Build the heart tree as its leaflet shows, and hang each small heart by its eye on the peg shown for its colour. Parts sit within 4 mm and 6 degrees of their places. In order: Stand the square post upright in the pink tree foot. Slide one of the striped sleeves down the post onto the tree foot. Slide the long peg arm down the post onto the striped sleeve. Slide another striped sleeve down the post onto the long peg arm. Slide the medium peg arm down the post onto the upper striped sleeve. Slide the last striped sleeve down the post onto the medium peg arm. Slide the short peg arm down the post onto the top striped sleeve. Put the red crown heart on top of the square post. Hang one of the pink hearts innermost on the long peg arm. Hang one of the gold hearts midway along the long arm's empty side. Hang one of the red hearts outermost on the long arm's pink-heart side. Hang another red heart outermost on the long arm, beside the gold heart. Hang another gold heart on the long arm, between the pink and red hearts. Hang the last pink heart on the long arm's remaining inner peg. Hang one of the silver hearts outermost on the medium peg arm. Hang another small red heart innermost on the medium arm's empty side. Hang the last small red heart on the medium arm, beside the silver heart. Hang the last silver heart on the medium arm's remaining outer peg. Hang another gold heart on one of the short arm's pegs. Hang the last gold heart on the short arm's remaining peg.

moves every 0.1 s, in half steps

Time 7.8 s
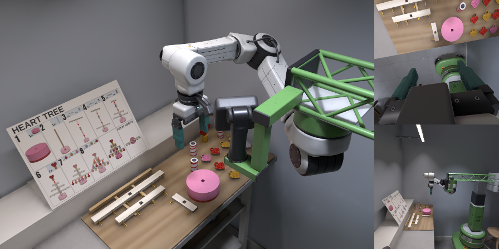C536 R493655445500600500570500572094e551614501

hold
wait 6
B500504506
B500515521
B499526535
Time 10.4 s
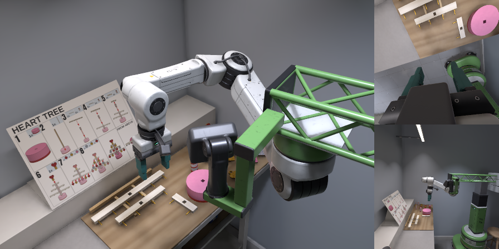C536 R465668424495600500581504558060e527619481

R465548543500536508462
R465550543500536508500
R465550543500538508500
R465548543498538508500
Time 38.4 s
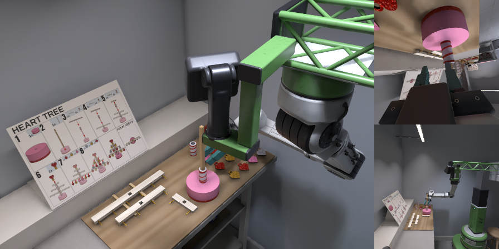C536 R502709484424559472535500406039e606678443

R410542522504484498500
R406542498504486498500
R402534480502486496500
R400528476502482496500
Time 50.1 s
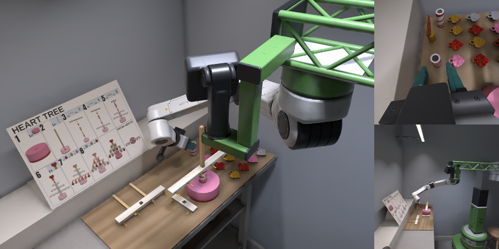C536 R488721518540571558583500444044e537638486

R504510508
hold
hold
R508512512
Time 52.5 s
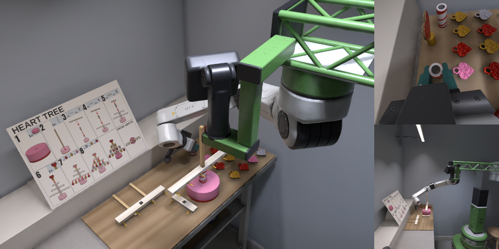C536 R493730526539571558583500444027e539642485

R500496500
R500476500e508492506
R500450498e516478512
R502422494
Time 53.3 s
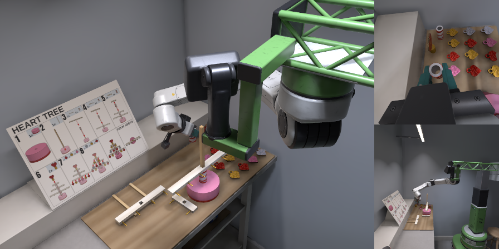C536 R493707521539571559583501444027e545626490

R503406442e490406508
R505408440
R509408438e474384493
R513412436e468368483
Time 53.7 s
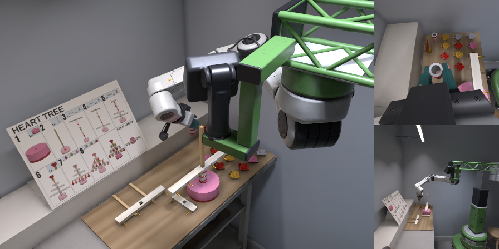C536 R494687509539571559583501444027e543605491

R513412432e480392480
R517416430e502428486
R521416430e508444488
R523418430
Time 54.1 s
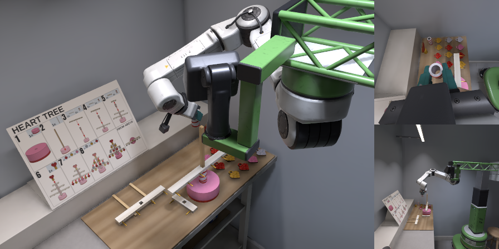C536 R497666492539571559583501444027e542586488

R523420430
R521426434
R519440442
R513476462
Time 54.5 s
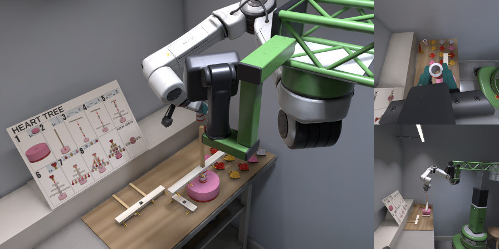C536 R502651478539571559583501444027e543576484

R508508480
R502516492
hold
hold
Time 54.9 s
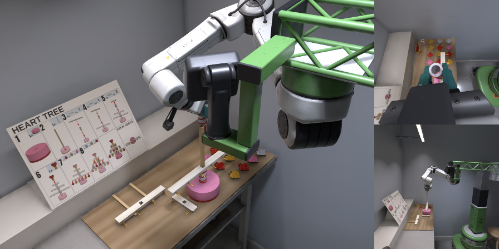C536 R502652476540571558583500444027e541577484

hold
R498502492
R496504486
R498508488
R500512496
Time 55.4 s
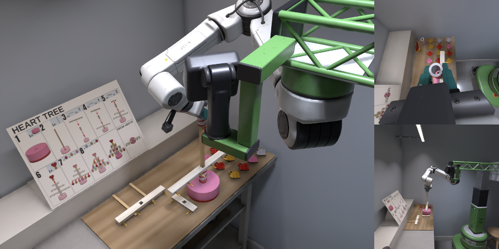C536 R502653474539571558583500444027e539578484

R500514500
R500518500
R500532498e484510498
R500548498e474508495
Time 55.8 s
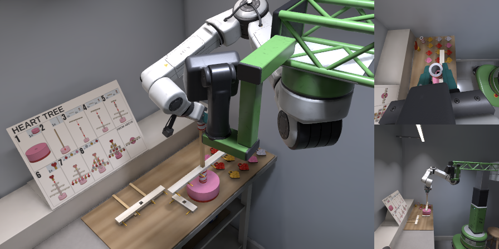C536 R502658474540571558583500444027e537580485

R500564500e472526501
R500578500
R500586500e472552507
R500584498e462538497
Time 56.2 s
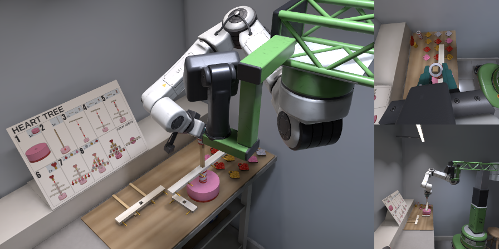C536 R502674474540571558583500444027e531588485

R500584498e464540497
R500582500
R500576500
R500564498
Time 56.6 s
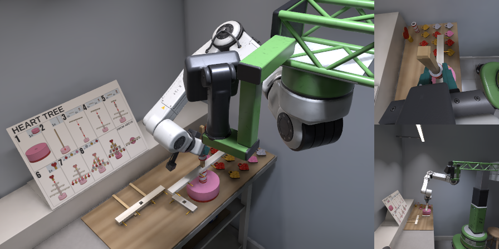C536 R502690474540571558583500443027e524599485

R500546498
R500528500
R500514500
hold
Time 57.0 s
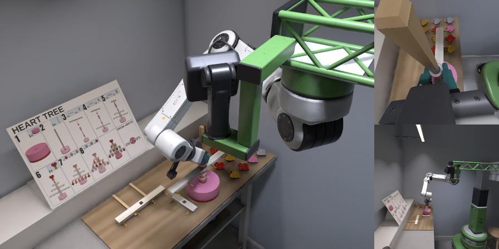C536 R502699474540571558583500444027e523604485

hold
R500498500500500500515
hold
hold
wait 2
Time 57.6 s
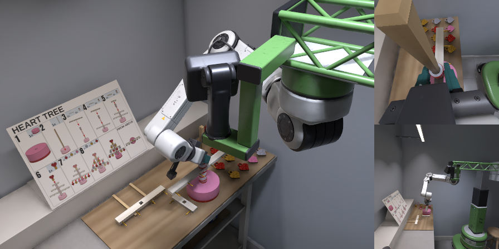C536 R502699474540571558583500444039e523604485

hold
R500498498
R492484486
R481468472
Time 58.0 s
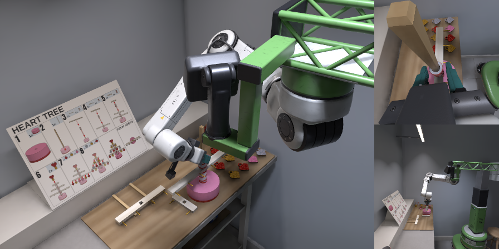C536 R500697472539571558583500444042e522604485

R463460457498502500500
R443464447498504502497
R425488445496506504500
R415516450492508506500
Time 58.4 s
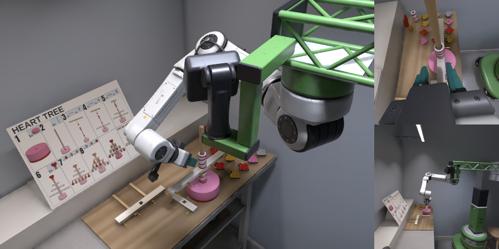C536 R487692461540573555581500441039e512603480

R411532456492510506500
R411536458492508506500e443548463
R411540458494506506500
R413544462496506504500
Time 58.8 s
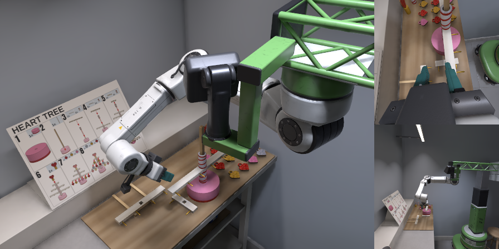C536 R468701452541577549577500436039e500613472

R411546462496504504500
R411548464496504504500
R413548464496504504500
R413548464496504504500
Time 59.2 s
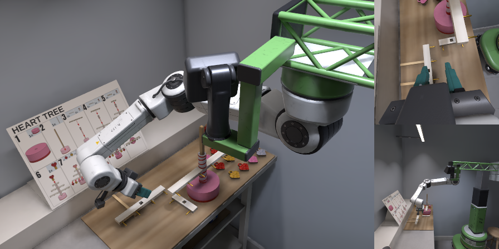C536 R449711445541579545574499433039e487623458

R413548464496504504500
R415550466496502506500
R423552472498502506500
R440552479498502504500
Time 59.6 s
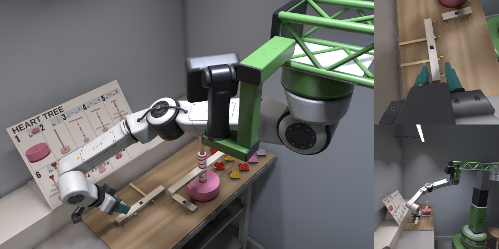C536 R433720439541581542572500431039e477633440

R470546495
R496534508
R504518512
hold
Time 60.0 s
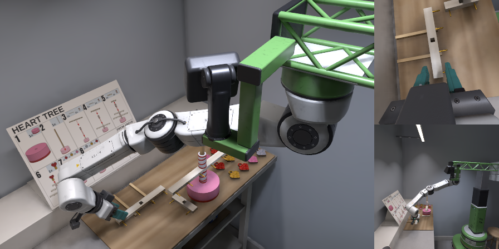C536 R430728439540582541572500430039e476639433

R500500500
hold
R500502502
R506512508
R512524512
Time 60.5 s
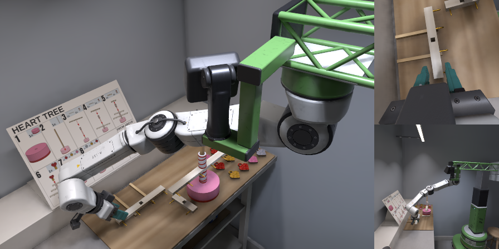C536 R430729439540582541572500431039e476640433

R514528514
R512526514
R512522512
R510518510
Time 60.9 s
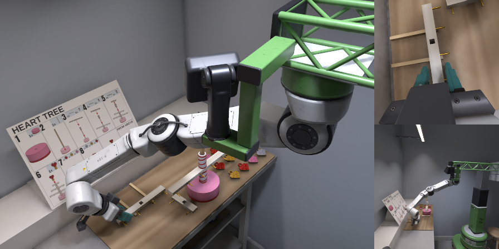C536 R433735442540582541572500431039e478643434

R506510506
hold
R500500500
R500500500500500502461
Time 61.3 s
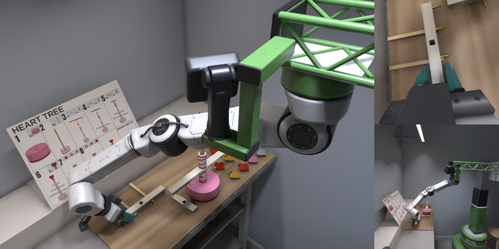C536 R434736443540582541572500431039e478643434

hold
hold
hold
hold
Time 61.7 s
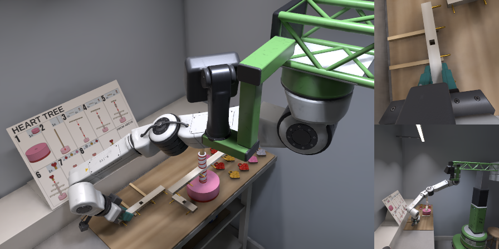C536 R434736443539582541572501431025e478643435

hold
R500486500
R500462500
R506432504
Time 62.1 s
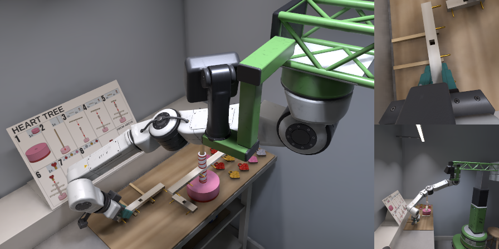C536 R434731443539582542572501431025e478641437

R518410510500502498500
R530398517
R542398523
R551402527
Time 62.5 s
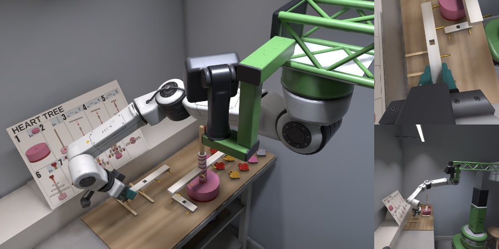C536 R441710447539582541572501430025e483626452

R553404527e547434571
R553402527
R553402529500500498500
R553404529e545410543
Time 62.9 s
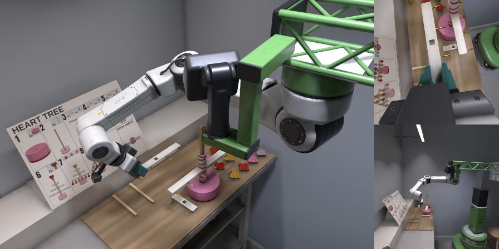C536 R452690453539582541572501431025e493611466

R553402527e547404535
R553400525e555428537
R555402527e563440539
R557404527e565436533
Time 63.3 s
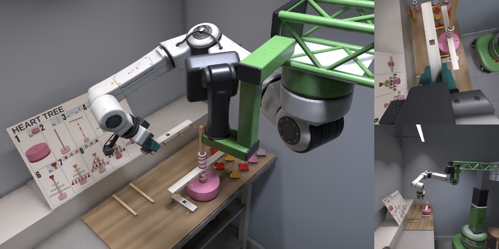C536 R464669458539582541572501431025e505594474

R560406523e567434527
R568412517
R576418510
R576428507
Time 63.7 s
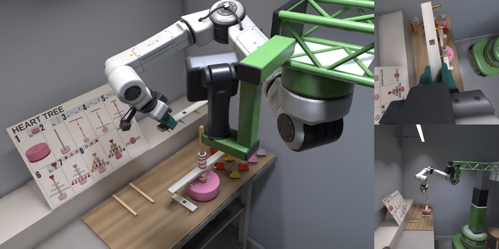C536 R479651461539582541572501431025e521580479

R570442505
R560462507
R548480509
R530492507
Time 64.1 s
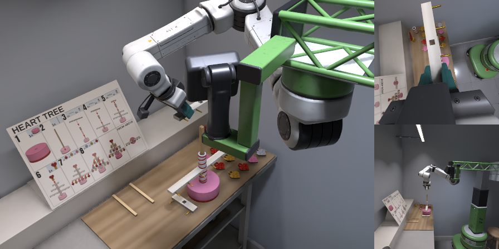C536 R491644463540582541572500430025e534573481

R512498504
hold
hold
hold
R498520498
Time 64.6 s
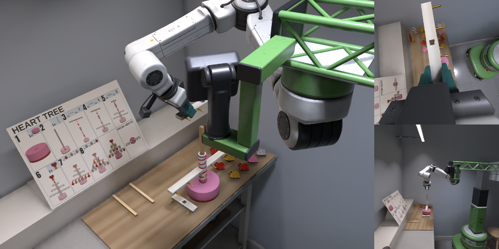C536 R491644463540582541572500430025e535572481

R498544496
R496564494
R496568494
R498558494
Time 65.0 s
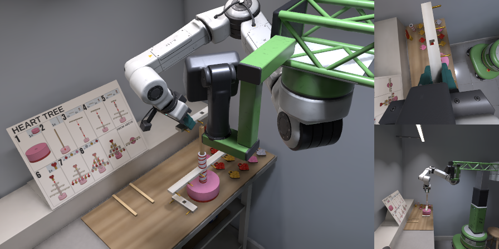C536 R491656462540582541572500430025e531580483

R498544496
R498530498
R500520500
R500514498
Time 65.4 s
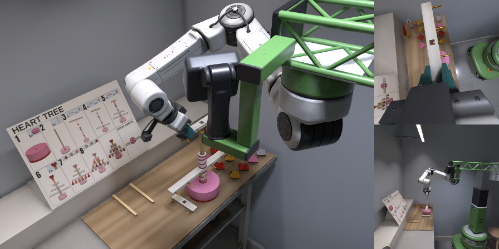C536 R490663461540582541572500430025e528584483

R500518498
R500538500
R502558502
R500576500
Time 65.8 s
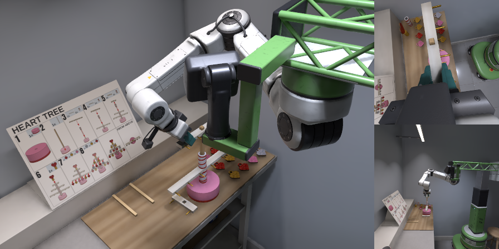C536 R490671461540582541572500430025e526590484

R500584500
R500582500
R502570500
R502552500
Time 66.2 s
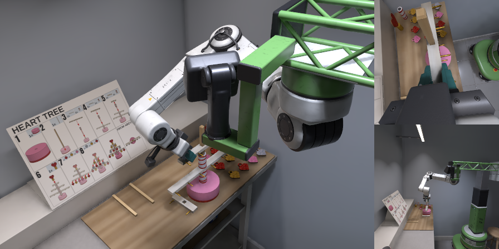C536 R490687462540582541572500430025e522601485

R500532500
R500514500
hold
hold
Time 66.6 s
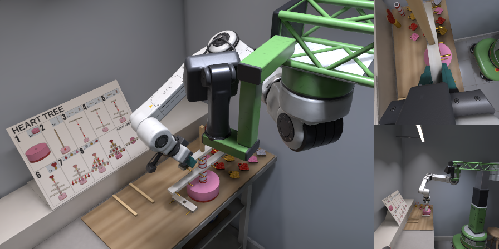C536 R490693462540582541572500430025e521604484

R500500500500500500513
hold
hold
hold
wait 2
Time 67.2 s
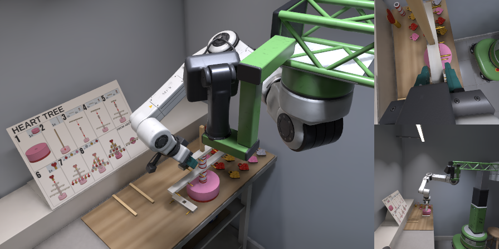C536 R490693462540582541572500430038e521604484

R500496498
R492480490
R484460486500498500505
R480438500502494500500
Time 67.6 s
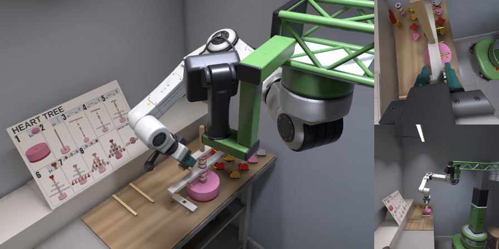C536 R489690460540582541572500430038e520602484

R481424526504488498500e514448500
R487424556504484496500
R496428578506480496500
R498432586508478498500
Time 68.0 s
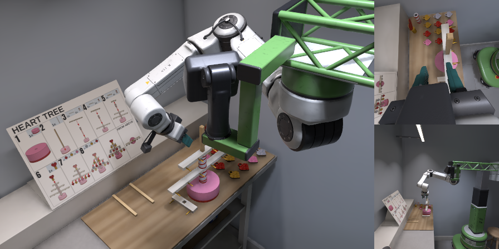C536 R486673471536580548580501439043e526589484

R500434588508478496500
R504442594508478496500
R510454598506478496500
R518478600506480496500e562480509
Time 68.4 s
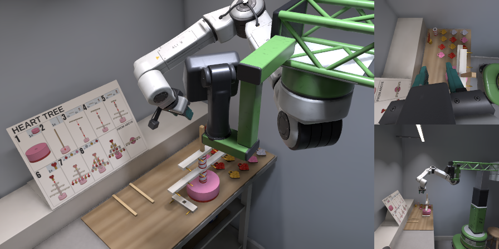C536 R487661491530576557588501453043e538578484

R526502600506480498500e570516521
R534532589506484498500e565538525
R540554577506488498500e550536519
R541570565504490500500
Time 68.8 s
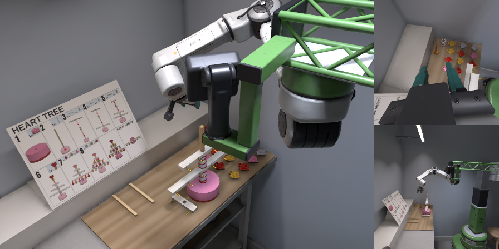C536 R494667510524573564593500464043e551583488

R543578557502494500500
R543582553502494500500
R543582553502494500500
R545580553502494500500
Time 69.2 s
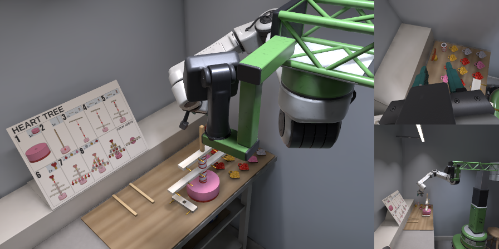C536 R504684522521572566595500469043e558592490

R543580551
R543582551502496500500
R543582551502494498500
R543580553502494498500
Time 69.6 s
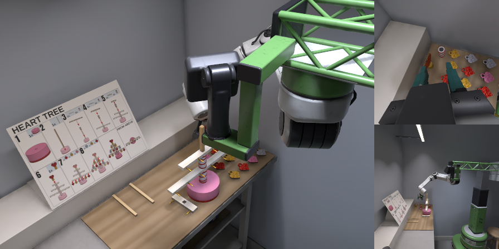C536 R512700532520571567596500471043e562603492

R541578553502494500500
R537572549e522556500
R531562543500496500500
R521546536
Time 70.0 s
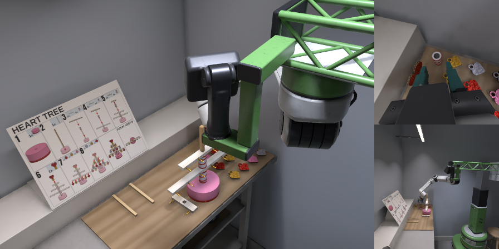C536 R521718544518571568597500475043e566615492

R509530526
R502514514
hold
R500500500
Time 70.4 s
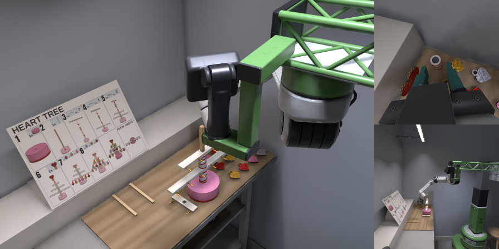C536 R523722548518571568597500476043e566618492

hold
R500502502
R502512512
R504522522
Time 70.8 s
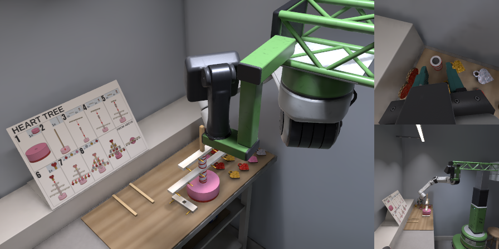C536 R523724550518571568597500476043e565619492

R507526526
R506524524
R506522522
R504518518
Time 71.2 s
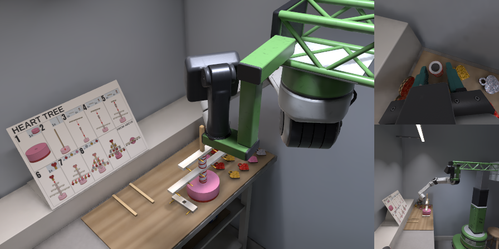C536 R524729554518571568597500475043e564624491

R502510512
hold
hold
R500498498500500502496
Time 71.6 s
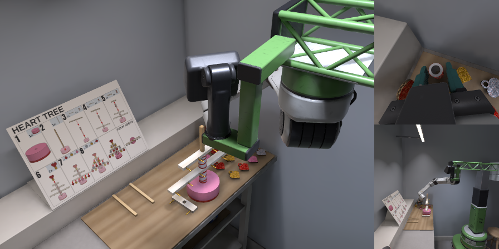C536 R524730556517571568597500476043e563626491

hold
hold
R500500500
hold
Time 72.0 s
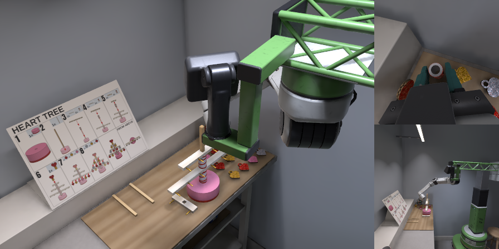C536 R525730556517571568597500475039e564625491

R500500500500500500496
hold
R500500500500500500496
hold
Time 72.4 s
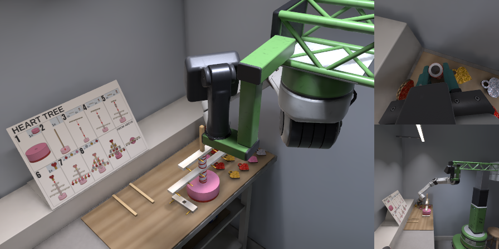C536 R524730556517571568597500475031e564626491

R500498498500500500496
hold
R500498500500500500496
hold
R500500500
R500496500
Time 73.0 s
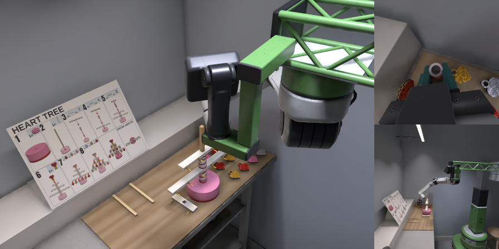C536 R524730555517571568597500476027e564625491

R500474500
R500448498
R494422488
R483408474
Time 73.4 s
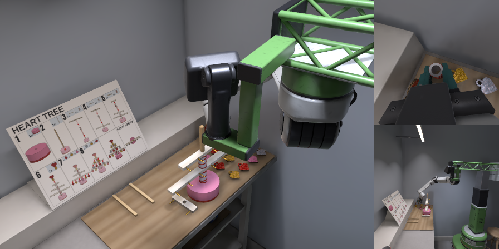C536 R524720554517571569597501476027e566617492

R469410455
R457420437
R451428427
R449430427e478452496
